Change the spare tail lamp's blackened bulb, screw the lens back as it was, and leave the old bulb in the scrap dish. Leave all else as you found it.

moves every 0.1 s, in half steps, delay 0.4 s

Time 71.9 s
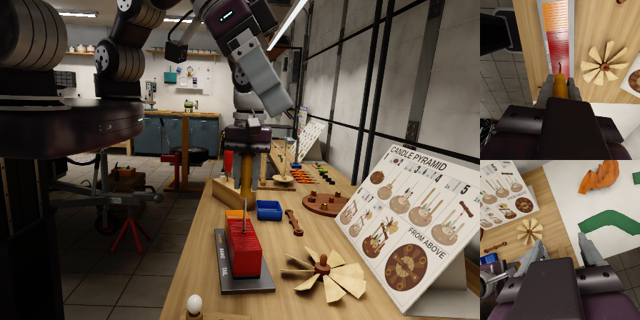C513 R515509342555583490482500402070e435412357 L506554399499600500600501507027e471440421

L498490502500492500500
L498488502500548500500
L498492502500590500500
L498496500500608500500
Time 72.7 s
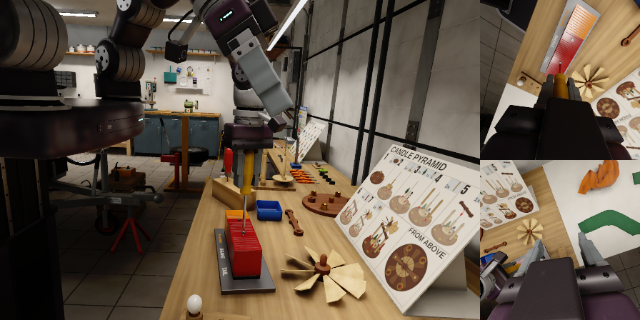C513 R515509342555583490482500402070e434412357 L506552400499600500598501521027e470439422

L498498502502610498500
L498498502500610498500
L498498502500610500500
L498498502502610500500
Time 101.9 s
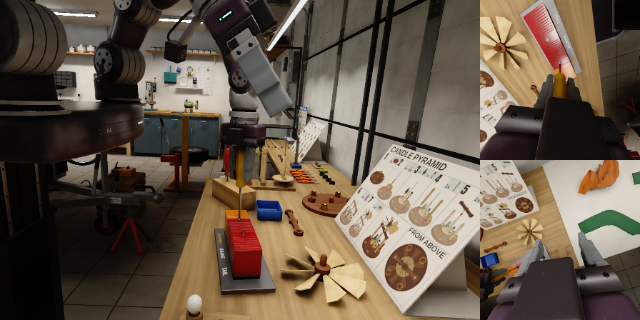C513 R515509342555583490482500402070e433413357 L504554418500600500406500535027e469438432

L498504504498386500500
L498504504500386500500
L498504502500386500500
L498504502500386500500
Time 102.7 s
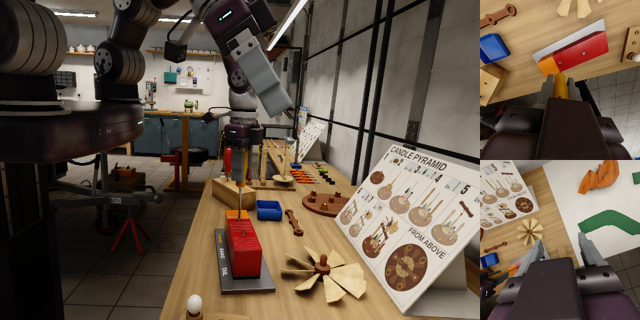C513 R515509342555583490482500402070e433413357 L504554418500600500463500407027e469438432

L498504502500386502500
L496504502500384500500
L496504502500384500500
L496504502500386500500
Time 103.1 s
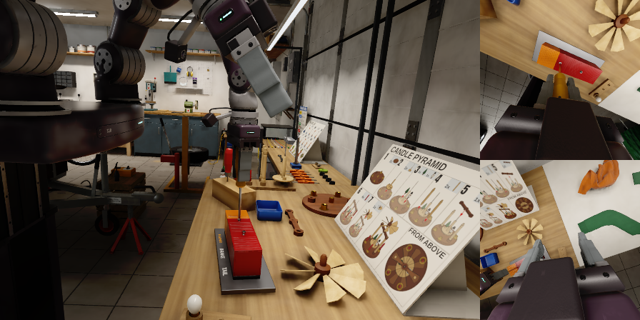C513 R515509342555583490482500402070e433413357 L504554418500600500553500415027e469438432

L498504502498386500500
L498504502498386502500
L498504502498386502500
L496504502500386500500
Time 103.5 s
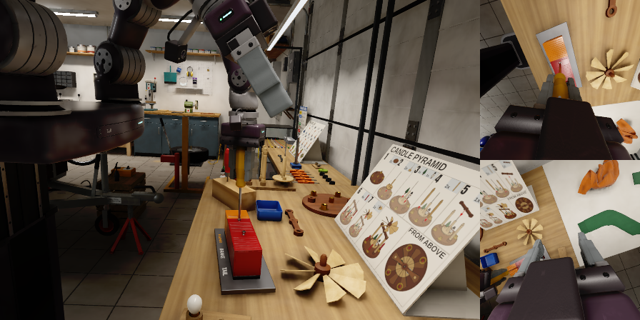C513 R515509342555583490482500402070e433413357 L504554417500600500596500473027e469438432

L496502500500394500500
L498498500500438500500
L498492502500490500500
L498490502500548500500
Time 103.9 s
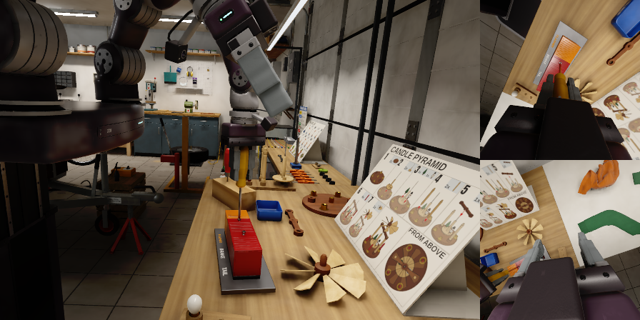C513 R515509342555583490482500402070e433413357 L504554418500600500579500561027e469438432

L496494502500588500500
L496498502500606500500
L496498502500610500500
L498498502502610500500
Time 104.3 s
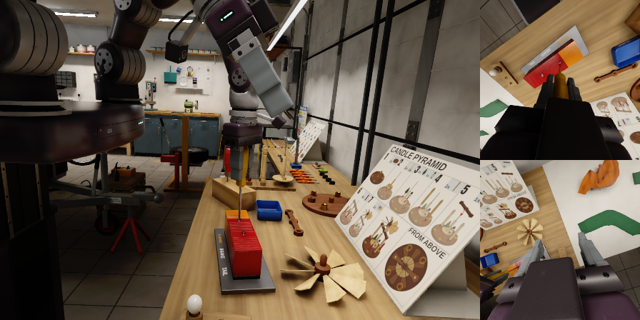C513 R515509342555583490482500402070e433413357 L504553418500600500565500576027e469437432

L498498502502610498500
L498498502500610498500
L498498502500610500500
L498498502502610500500
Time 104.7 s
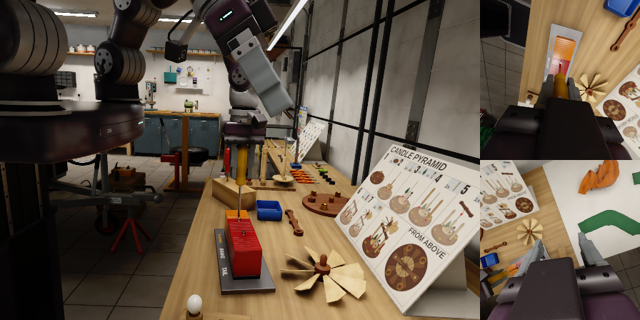C513 R515509342555583490482500402070e433413357 L503553418499600500600501498027e469437432

L498498500502610500500
L498498500500610500500
L498498502500612500500
L498498502500612498500
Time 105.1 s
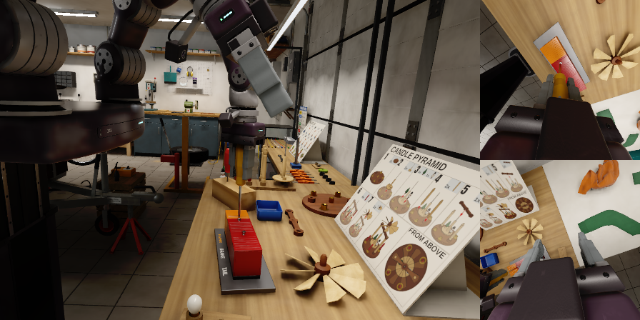C513 R515509342555583490482500402070e433413357 L504553418500600501567501426027e469437432

L498498502502610498500
L498498500502610498500
L500498500502610500500
L500498500502610500500
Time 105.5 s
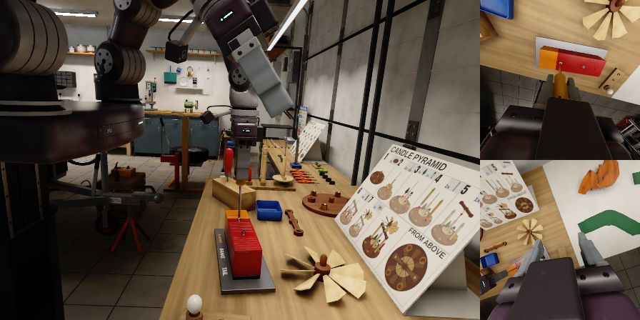C513 R515509342555583490482500402070e433413357 L504553418500600500491500400027e469437433

L498498502500610500500
L498498500500612498500
L498498500500612498500
L496498500502610498500
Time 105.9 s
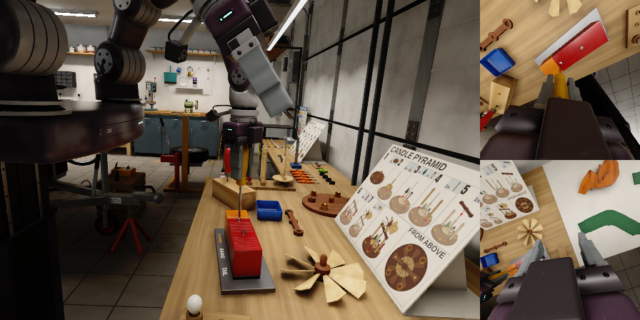C513 R515509342555583490482500402070e433413357 L504553418500600500422500438027e469437432

L496498502502604500500
L498498500500576500500
L500500500500546500500
L498504502500534498500
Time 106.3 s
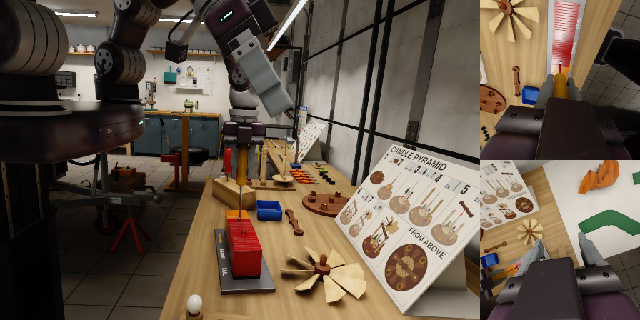C513 R515509342555583490482500402070e433413357 L504553418500600500401500515027e469437433

L498508502500528498500
L498506500500500500500
L498506502500464500500
L498504502500426500500
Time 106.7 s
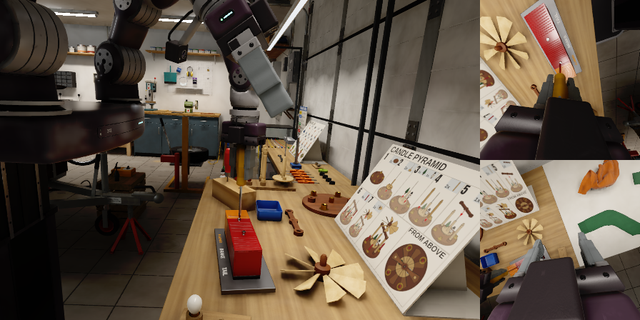C513 R515509342555583490482500402070e433413357 L504553418500600500416500555027e469437432

L498504502498400500500
L500504502500388500500
L500504502498384500500
L498504504498384500500
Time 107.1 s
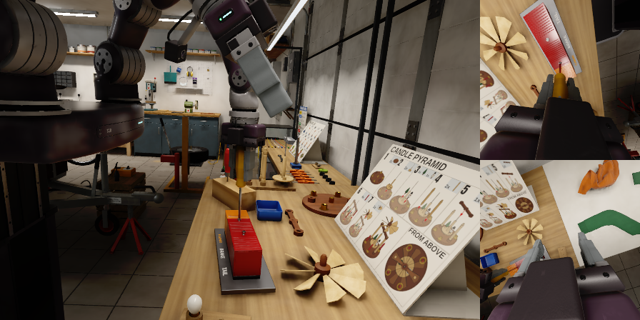C513 R515509342555583490482500402070e433413357 L504554418500600500406500535027e469438432

L498504504498386500500
L498504502500386500500
L498504502500384500500
L498504504500384500500
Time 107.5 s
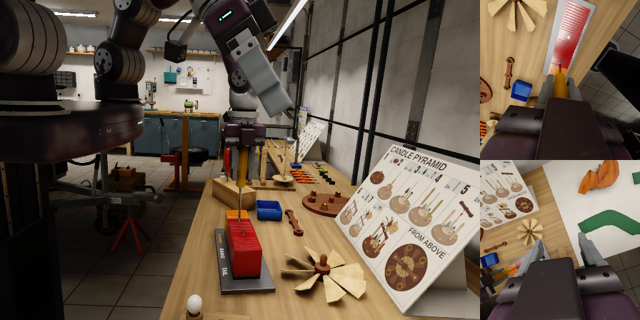C513 R515509342555583490482500402070e433413357 L504554418500600500406500465027e469438432

L498504504498384500500
L498504504498384502500
L498504504500386502500
L498504502500386500500
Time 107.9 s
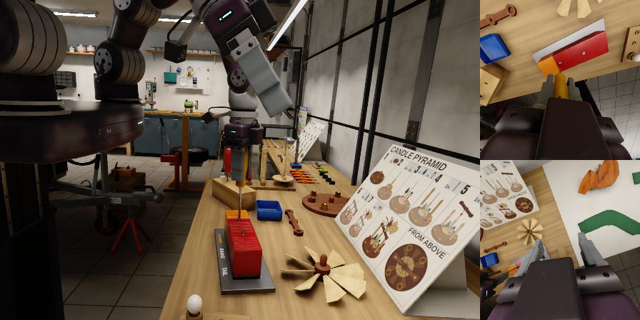C513 R515509342555583490482500402070e433413357 L504554418501600500473500404027e469437432

L496504502500384500500
L496504502500384500500
L498504502500384500500
L498504502498386502500
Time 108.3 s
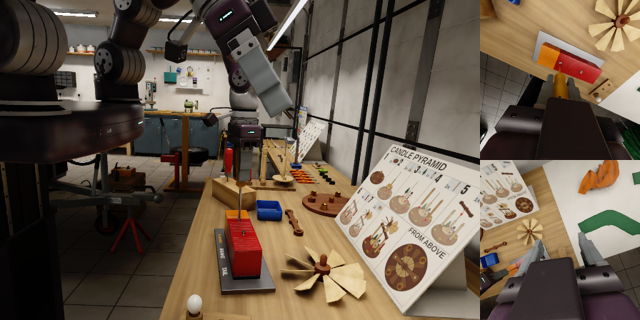C513 R515509342555583490482500402070e433413357 L504554418500600500544500410027e469437432

L498504502498386502500
L496504502498384500500
L496504502500384500500
L498504502500384500500
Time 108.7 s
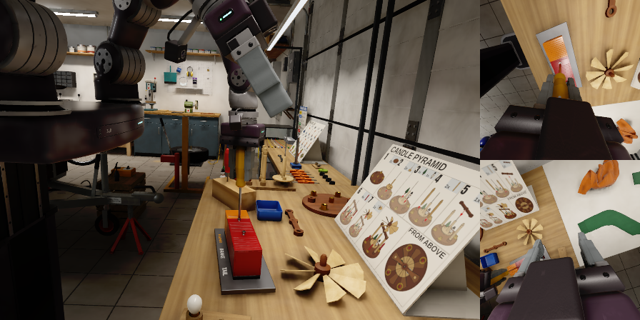C513 R515509342555583490482500402070e433413357 L504554417500600501596500472027e469437432

L498504502500392502500
L498504502498432500500
L498504502500474500500
L498504502500494500500
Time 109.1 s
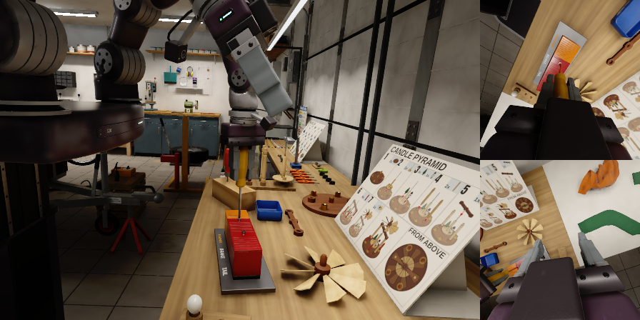C513 R515509342555583490482500402070e433413357 L504554417500600500585500553027e469437432

hold
hold
L498498502500504500500
L498492502500516500500
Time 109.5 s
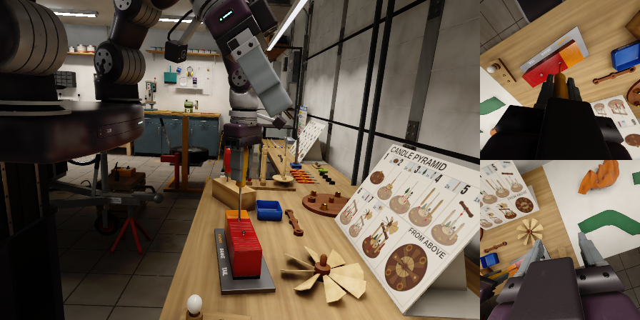C513 R515509342555583490482500402070e433413357 L504554417500600500558500582027e469438432

L498490502500552500500
L496494502502588498500
L496498500502606498500
L496498500502610500500
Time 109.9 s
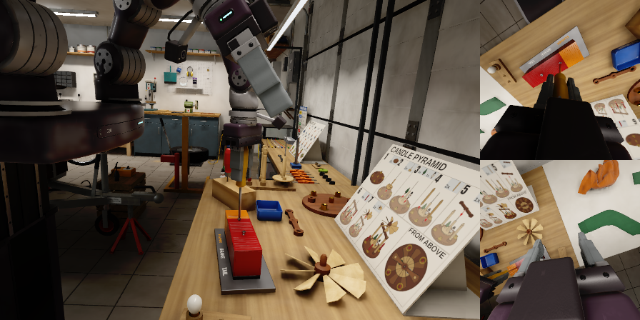C513 R515509342555583490482500402070e433413357 L504554418500600500560500580027e469437432

L498498502500610500500
L498498502500610500500
L498498502500610500500
L498498502502610500500
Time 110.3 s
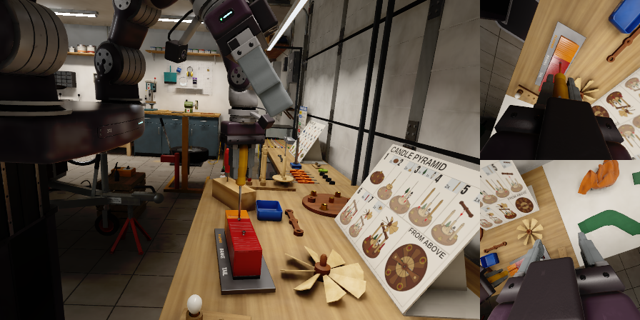C513 R515509342555583490482500402070e433413357 L503553418500600500596500528027e469437432

L498498502502610500500
L498498502500612498500
L498498502500612498500
L498498502502610500500
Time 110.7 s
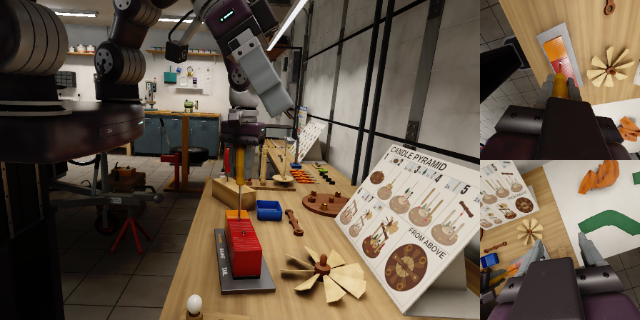C513 R515509342555583490482500402070e433413357 L504553418500600500581500441027e469437432

L500498500502610500500
L500498500500610500500
L498498502500610498500
L498498502502610498500
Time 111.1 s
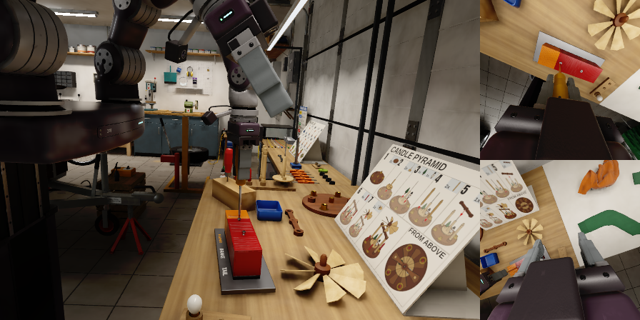C513 R515509342555583490482500402070e433413357 L504553418500600500512500401027e469437433

L498498500502612498500
L498498500502612500500
L498498500502610500500
L498498500500610498500
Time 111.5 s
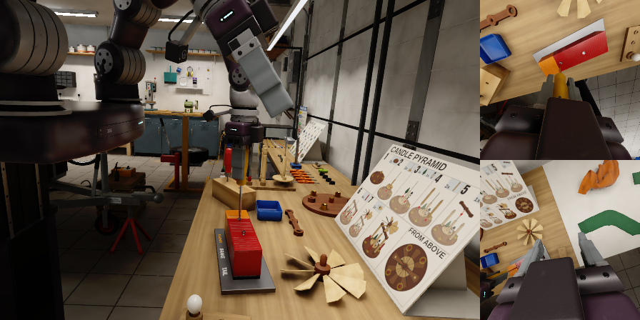C513 R515509342555583490482500402070e433413357 L504553418500600500436500423027e469437433

L498498500500610498500
L498498502502604500500
L498498500502576500500
L498500500500546500500
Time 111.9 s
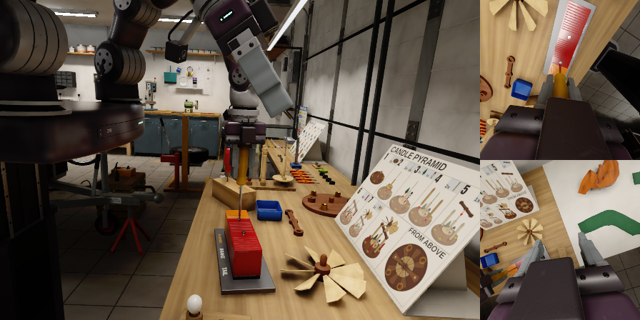C513 R515509342555583490482500402070e433413357 L504553418500600500401500484027e469437432

L498504500500534498500
L496508502500528498500
L498508502500500500500
L500504502500464500500
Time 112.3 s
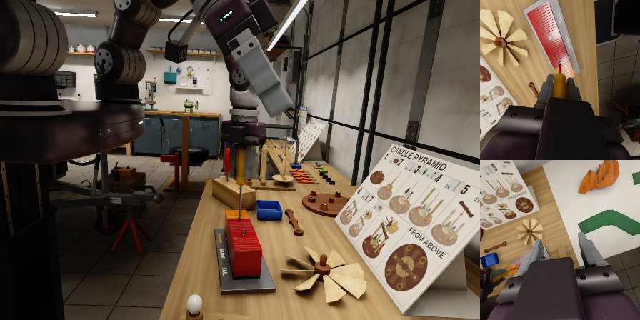C513 R515509342555583490482500402070e433413357 L504553417500600500413500550027e469437432

L498504502498426500500
L498504502498400500500
L498504502498388500500
L498504502500384500500
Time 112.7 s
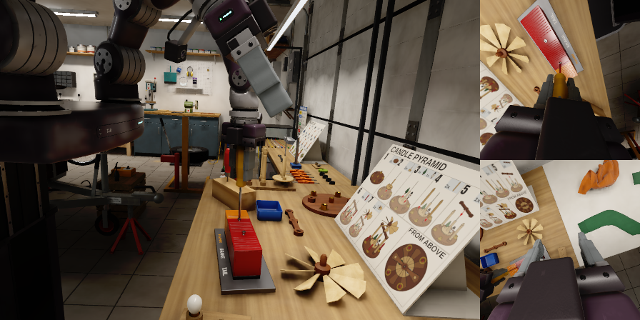C513 R515509342555583490482500402070e433413357 L504554417500600500413500550027e469438432

L498504502500384500500
L500504504498386500500
L498504504498386500500
L498504504500384500500
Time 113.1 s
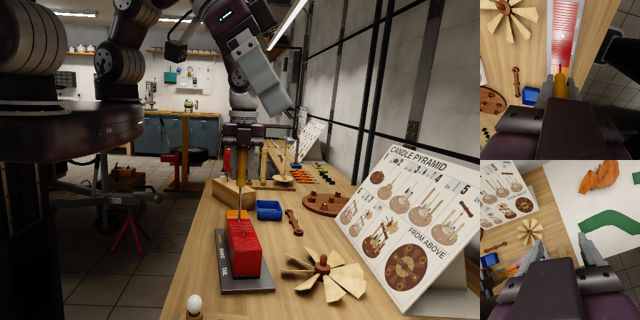C513 R515509342555583490482500402070e433413357 L504554418500600500403500475027e469437432

L498504502500384500500
L498504502500384500500
L498504504500384500500
L498504504498384500500
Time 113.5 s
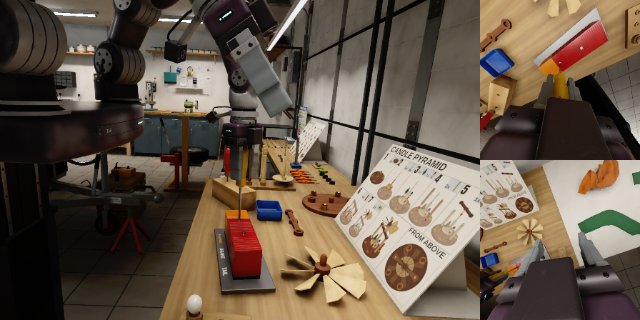C513 R515509342555583490482500402070e433413357 L504554418500600500444500417027e469437432

L498504504498384500500
L498504502500384500500
L498504502500386500500
L496504502500386500500
